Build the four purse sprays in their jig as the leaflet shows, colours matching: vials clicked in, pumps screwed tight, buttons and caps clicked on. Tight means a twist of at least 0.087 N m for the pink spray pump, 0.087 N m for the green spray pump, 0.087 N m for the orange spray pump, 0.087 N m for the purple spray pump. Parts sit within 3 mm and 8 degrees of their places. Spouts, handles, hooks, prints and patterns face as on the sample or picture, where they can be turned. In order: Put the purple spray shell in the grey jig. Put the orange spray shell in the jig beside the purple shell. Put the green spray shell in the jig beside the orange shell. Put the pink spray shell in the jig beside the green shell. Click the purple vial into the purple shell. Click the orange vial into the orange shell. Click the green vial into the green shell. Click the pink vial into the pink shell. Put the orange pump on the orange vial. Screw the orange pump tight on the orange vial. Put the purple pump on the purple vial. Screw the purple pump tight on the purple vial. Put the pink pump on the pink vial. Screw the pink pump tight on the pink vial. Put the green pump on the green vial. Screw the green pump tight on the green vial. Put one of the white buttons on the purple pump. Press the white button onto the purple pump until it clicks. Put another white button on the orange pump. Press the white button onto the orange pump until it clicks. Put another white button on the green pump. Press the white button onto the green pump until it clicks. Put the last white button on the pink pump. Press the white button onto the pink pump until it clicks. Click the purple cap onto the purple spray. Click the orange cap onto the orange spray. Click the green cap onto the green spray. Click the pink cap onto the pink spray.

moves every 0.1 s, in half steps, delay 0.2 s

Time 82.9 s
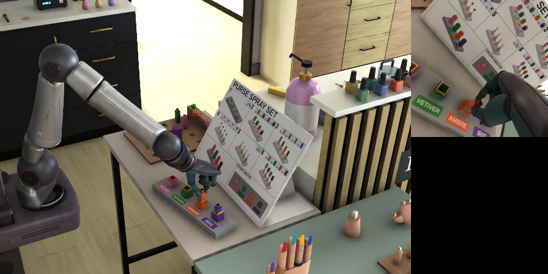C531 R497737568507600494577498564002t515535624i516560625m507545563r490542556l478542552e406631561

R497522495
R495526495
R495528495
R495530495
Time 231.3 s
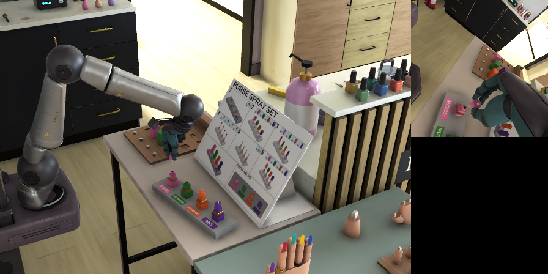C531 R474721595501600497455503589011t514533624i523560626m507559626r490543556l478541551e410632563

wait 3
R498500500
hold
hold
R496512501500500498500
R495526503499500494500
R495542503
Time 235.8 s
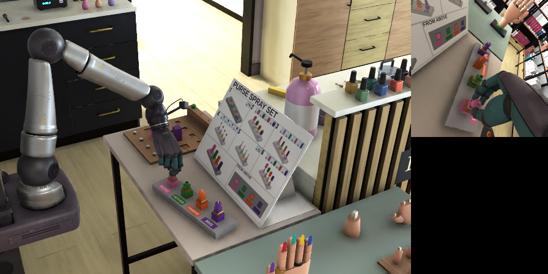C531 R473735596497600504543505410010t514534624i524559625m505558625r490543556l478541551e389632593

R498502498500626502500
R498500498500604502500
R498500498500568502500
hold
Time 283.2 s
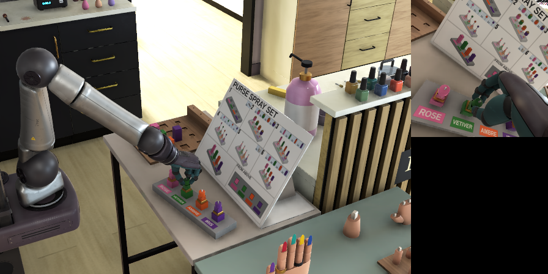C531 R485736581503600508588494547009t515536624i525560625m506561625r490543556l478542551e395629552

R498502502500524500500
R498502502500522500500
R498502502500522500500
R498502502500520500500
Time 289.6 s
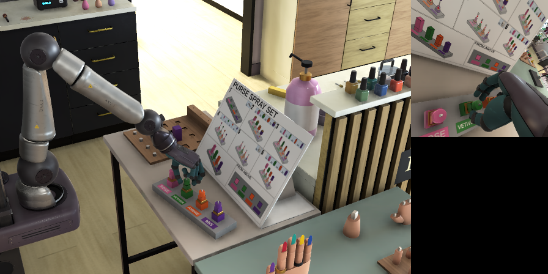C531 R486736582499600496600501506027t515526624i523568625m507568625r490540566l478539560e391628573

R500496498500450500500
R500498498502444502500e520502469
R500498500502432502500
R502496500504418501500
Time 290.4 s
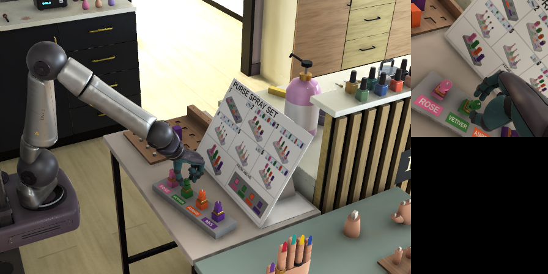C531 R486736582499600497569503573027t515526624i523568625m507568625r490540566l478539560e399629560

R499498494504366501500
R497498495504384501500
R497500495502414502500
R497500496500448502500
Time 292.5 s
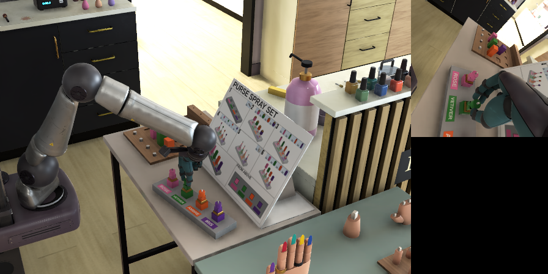C531 R486735582500600500471500596015t515531625i524561626m507560625r490540566l478539560e422639551

R498498498500584500500r500500497l501501497
R498498498500608500500i499490497r500500497l501501497
R497498496500624500500
R497500496500630498500t504520493i498488496m500492497r500500497l500500498
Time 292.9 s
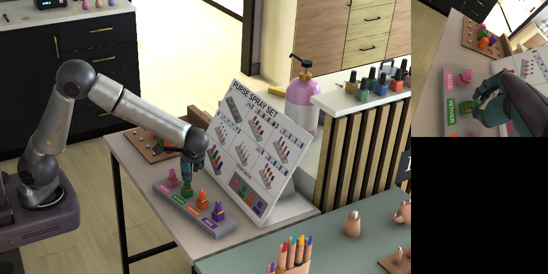C531 R486736582500600500496500600011t514534624i523560625m506559624r490540563l479539556e417637551

R497500496500628498500t504522491i497487495m500491496l500500498
R495498497500624498500t505524490i497486494m500490495r500501497l500500498
R495498497500604498500l500501498
R497498496500582498500i497486495m499490496r500501498
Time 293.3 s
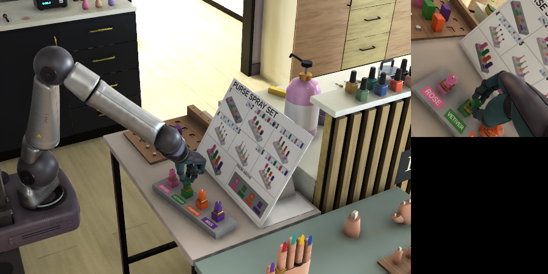C531 R486736582499600500563500578010t514535624i524560625m506559624r490540560l479540554e402630558

R498498498500564498500
R500498498500556500500t504518493i497489496m499493497r499501498l500501499
R498498500500552500500t504516494i497489496m500495498
R498498500500552500500r499501499
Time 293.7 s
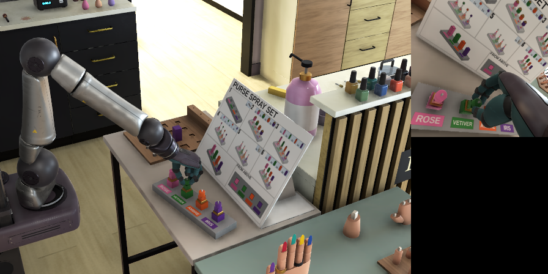C531 R485736581500600500593500536009t514535623i525560625m506558624r490541557l479541552e393628564

R498498500500550500500r500501500
R500498500500550498500
R500498498500550498500t504518494
R500498498500550500500t503517494
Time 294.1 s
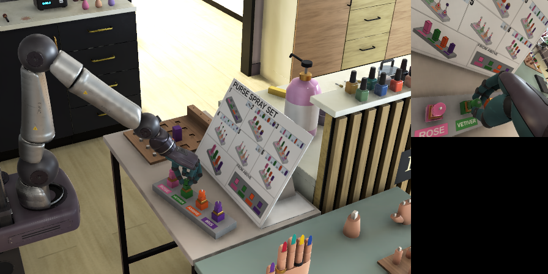C531 R485736582499600500600501507010t515535624i524560625m506558624r490542556l478542551e391628570

R500498498500558500500
R500498498498578500500m500496498
R500496500498600500500t504519493i498488496m500495498
R500496500498618498500
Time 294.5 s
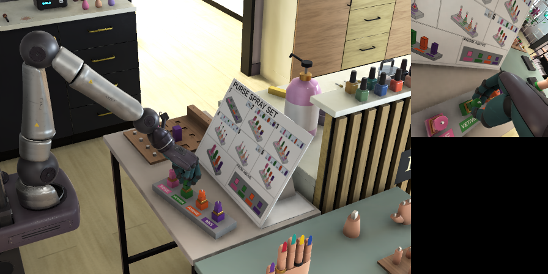C531 R485736582499600501598501479010t515534624i524560625m506558624r490543556l478542551e390628578

R498496500498628498500t504521492i497487495m500494497
R496498503500632498500t504523491i497486495m500492497
R496500503500632500500t504524490i497485494m499491496
R496500503500632500500
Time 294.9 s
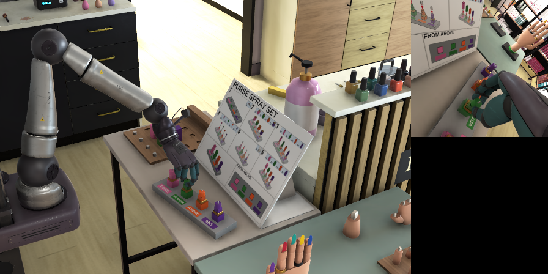C531 R485736581500600500568500426010t515535624i524560625m506559624r490543556l478542551e392633595

R498500502500632502500
R498502502500632502500
R498502502500630502500
R500502500502612502500
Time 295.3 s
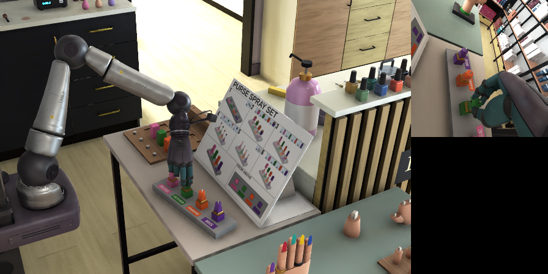C531 R485735582501600500498500400009t514535623i524559625m505558624r490543556l478542551e403645612

R500500500502588502500
R500500498502556502500
Rt505521492i497486495m501494497
Rt504516494i497488496m501496498r500501499
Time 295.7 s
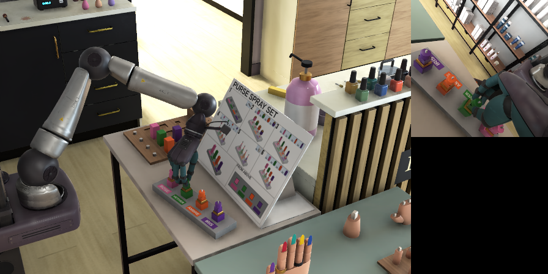C531 R485736582500600499437500422009t514535623i524559625m505558624r490543556l478542551e417655616

hold
hold
hold
hold
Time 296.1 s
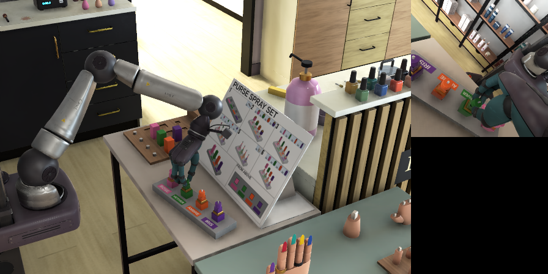C531 R485736582500600500428500431010t515535624i524560626m506559624r490543556l478542551e420657616

hold
hold
R500498498
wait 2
R500498498500498500500t502508498i499493498m500498499
R500498498500496500500t500501500i500499500m500499500
R500498498500492500500t500498500i500502500m500502500
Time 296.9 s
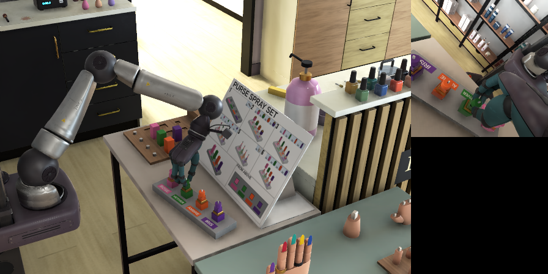C531 R485736582500600500428500430010t515535624i524560626m506559624r490543556l478542551e421657616

R500498498502488500500t500497500i500504500m500504500
R498498498502470500500t500494500i500507500m500508500r500499502l500499501
R498498498500448500500t500494500i500507499m500508500r500496504l500498505
R497498496500418498500i500503500m500504501r500499505l500499504
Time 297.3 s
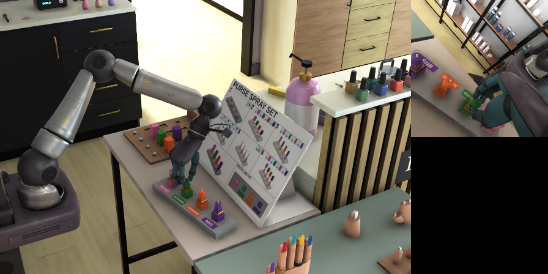C531 R486736582500600500432500427017t515531624i524563626m506562624r490543556l478541551e420656616

R499498496500394498500r500499503l501498504
R499498496500378500500r500501504l501499504
R500498498500370500500r500500504l501499504
R500500500498366500500l500501503
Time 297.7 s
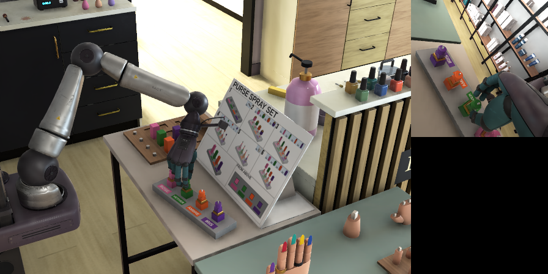C531 R485736582500600500472500404027t515526624i524568626m506568625r490541561l478539556e411650615

R500500500500366500500r500500502l500500501
R500500500500366498500l500500501
R500500498500368498500r500499501
R498500498500376498500r500499501
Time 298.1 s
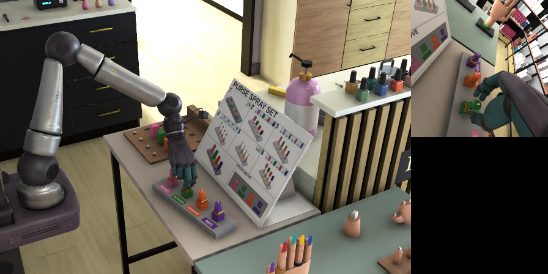C531 R486736582499600500545500411027t515526624i524568626m506568625r490541565l478539559e397639605

R498500500500384500500
R498498498502400500500
R500496498502420498500
R499496496502436498500
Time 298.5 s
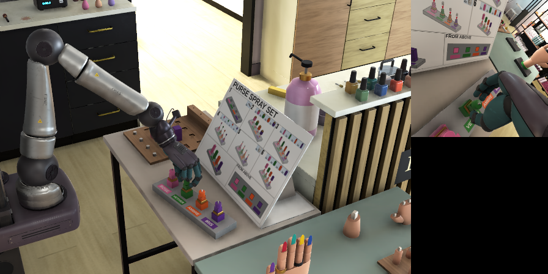C531 R486736582499600500592501461027t515526624i524568626m506568625r490540566l478539560e390630587

R499496496500446498500
R499498496500450498500
R499498496500450498500e508498458
R499498496500448498500
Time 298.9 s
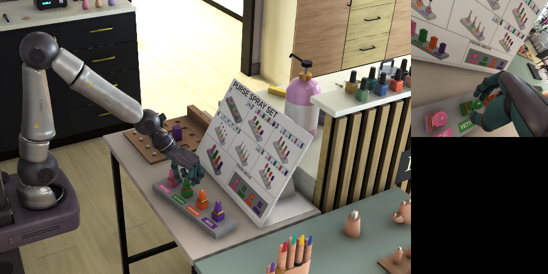C531 R485736582499600500600501498027t515526624i524568626m506568625r490540566l478539560e390628574

R502496498500446498500
R502496498502444498500
R502496500502444500500
R500498500502436500500
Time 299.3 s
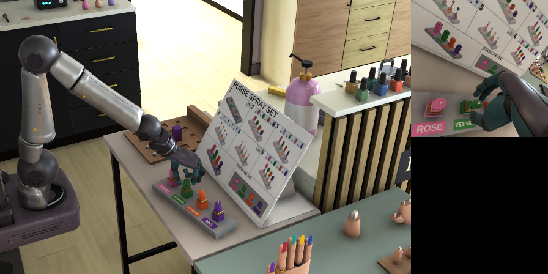C531 R486736582500600499596501527027t515526624i524568626m506568625r490540566l478539560e392628567

R502498500502416500500
R500498500502394500500
R502496498502380498500
R502498498502372498500
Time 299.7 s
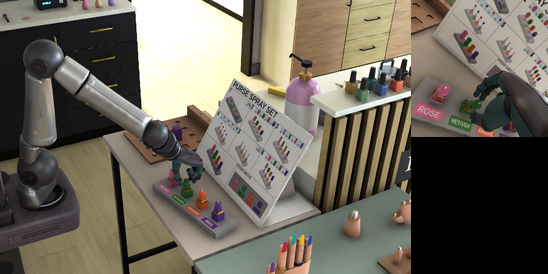C531 R486736582499600499579501562027t515526624i524568626m506568625r490540566l478539560e397629562

R499498496502368500500e597540466
R499500496502372500500
R499500494500390502500
R499500496500414502500
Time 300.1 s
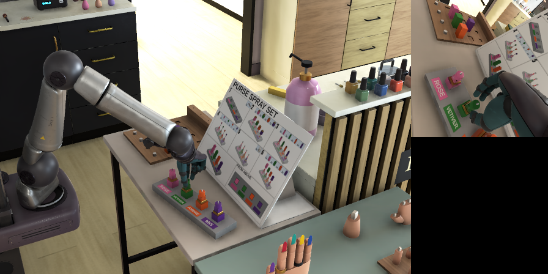C531 R486735582501600500518500598027t515526624i524568626m506568625r490540566l478539560e410633555

R497500496500446500500
hold
hold
hold
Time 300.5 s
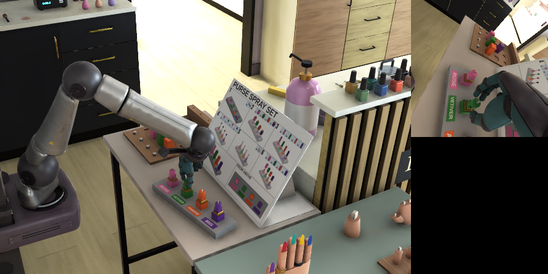C531 R486736582500600500472500596027t515526624i524568626m506568625r490540566l478539560e422639552

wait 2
Ri500497500m500498500
Rt500510501i500493500m500495500
R498500500m500495500
Rt500505500i500493500m500495500
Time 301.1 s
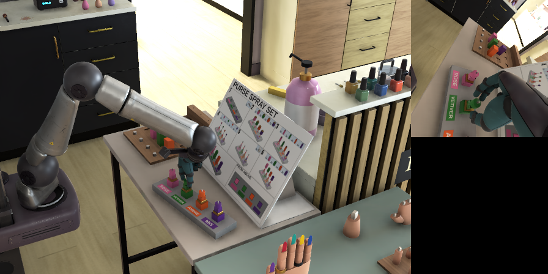C531 R486736582500600500470500595026t515526624i524567626m506567625r490540566l478539560e422639552

Rt501502499i500498499m500494499
Rt501508497i499495498m500497498
Rt502519494i498492497m500495497r500500498l501501498
Rt503525491i498488496m499493496r500500497
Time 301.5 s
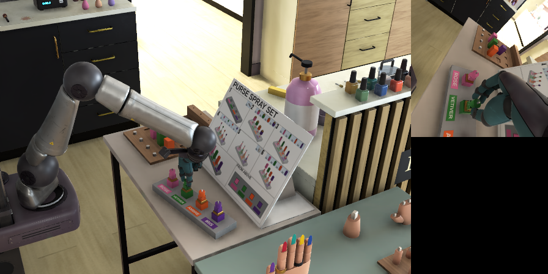C531 R486736582500600500470500595014t514532625i524561626m506561625r490540566l478539560e422639552

Rt503520493i498489496m499494497l501500497
Rt503518494m499493497r500500497l501500497
Ri497488496r500500497
R498500500500504500500m500494498r500500497l500500498
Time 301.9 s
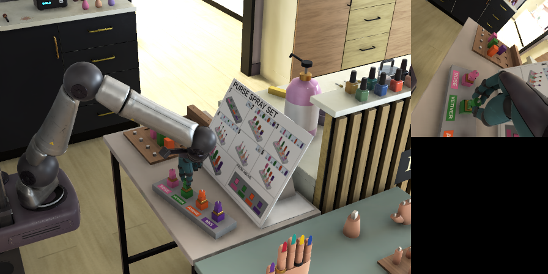C531 R486736582500600500470500595009t514536624i525562626m506560624r490540563l479540558e422639552

R498500500500508500500r500500497l500500498
R498500500500522500500
R498500498500542500500t503517494r500501497l500501498
R500500498500572500500
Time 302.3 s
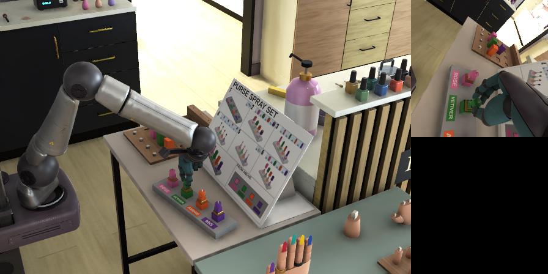C531 R486736582500600500472500596009t514536624i524562626m506559624r490540560l479539554e422639552

R498500498500600500500
R498500498500618500500t504516494i498489496m500495498r499501499l500501499
R497500496500628500500
R497500496500630500500t504518494i498488496r499501499l500501499
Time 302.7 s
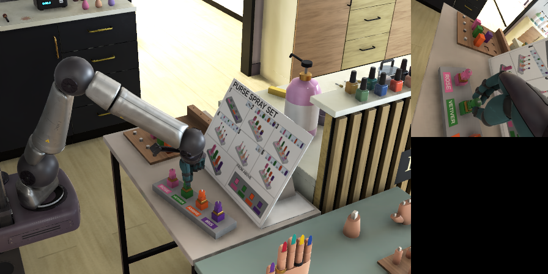C531 R486736582500600500506500600009t513536624i524561626m506559624r491541557l479540552e415636554

R495500497500628498500t505521492i498486495m500493497r500502499
R495500497500614498500t505524490i497484494m500491496
R496500499500590498500
R498500498500568498500m500493497
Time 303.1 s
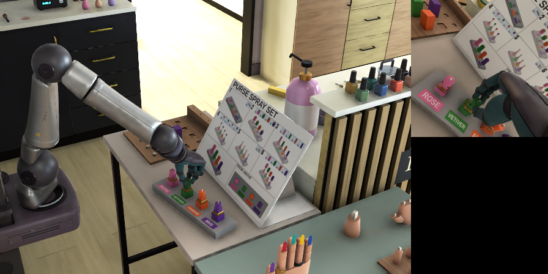C531 R486736581499600500571501571009t513536624i525561625m506559624r490542556l478542551e400630560

R500498500500556498500t506522491i497485495
R500498500500550498500t505519493i497486495m500495498
R500500500500550500500t505514495i497488496m500497498
R500500500500550500500
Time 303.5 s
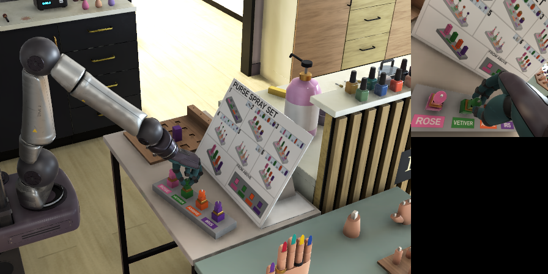C531 R485736581500600500595500532008t513537624i525561626m506558624r490543556l478542551e393628565

R500500500500550500500t504515495
R500500500500548498500t504519493i497486495m500495498e492502542
R500500498500548498500t505523491i497484494m500493497
R500500498500550500500t505525490i497483494m500492497
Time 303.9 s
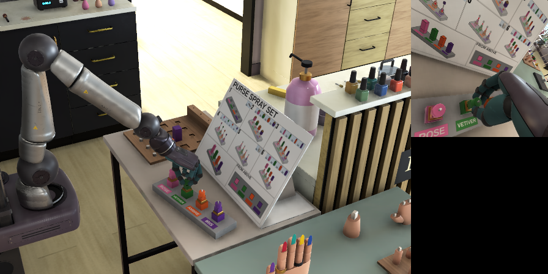C531 R485736581499600500600501504009t514536624i524562626m506559624r490543556l478542551e391628572

R500500498500562500500
R500500498498584500500t505524490m500493497
R500498498498606500500t505522491m500494497
R500498500498622498500
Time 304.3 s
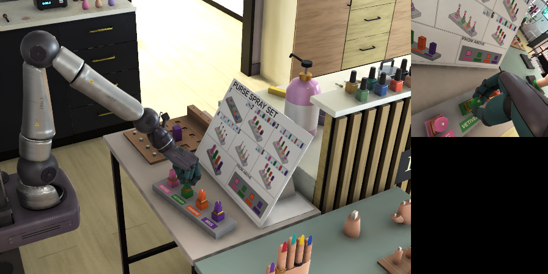C531 R485736582499600501597501476008t514537624i524562626m506558624r490543556l478542551e390628579

R500498500498630498500t504520492i497484494m500495498e540550618
R498500502498634498500
R498500502500634500500t504519493
R498500502500634500500
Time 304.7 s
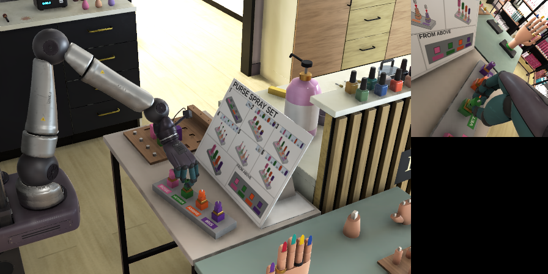C531 R485736581500600500564500423008t514537624i524562626m506558624r490543556l478542551e393634597

R498502502500634502500i498485494m500495498
R498502502502634502500
R498504502502626502500
R498502500502606502500
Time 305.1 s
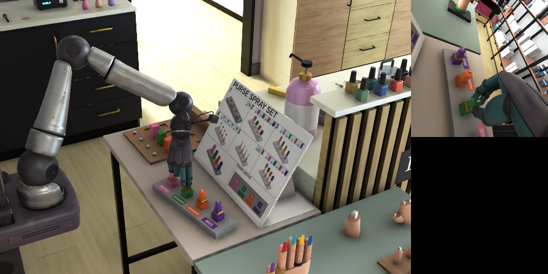C531 R485736582501600499493499400009t514537624i524562626m506559624r490543556l478542551e405645612

R500502500503580504500
R500502498502548502500
R500502498502524502500
Rt505514496i497487496m500497499
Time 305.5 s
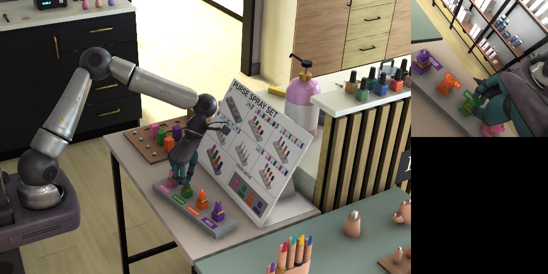C531 R485736582501600499436499423008t514537624i525561625m506559624r490543556l478542551e418655616

Rt505512496i497488496m500498499
hold
Rt503511496i498490496m500499499
R500498498502498500500t501505499i499496499m500499500
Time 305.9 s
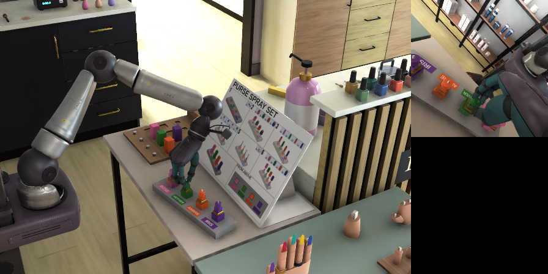C531 R485736582500600499428500431009t514536624i525561626m506559624r490543556l478542551e421657615

R500498498500494500500t499500500i500501500m500501500
R500498498500492500500t500497500i500503500m500503500
R498498498500490500500t500496500i500504500m500505500
R498498498500476500500t501491500i500507500m500509501r500498504l500499501
